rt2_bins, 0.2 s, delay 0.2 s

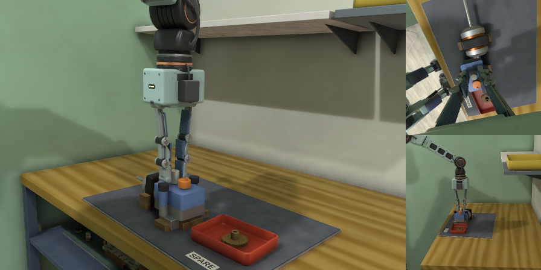R 500 181 100, 0 -1 -100, 100 -2 0, 23. Base. Camera 95 -313 288, 68 71 -19, 72 -69 3

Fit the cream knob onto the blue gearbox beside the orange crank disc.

0 128 128 157 128 128 128 212 128 128 128
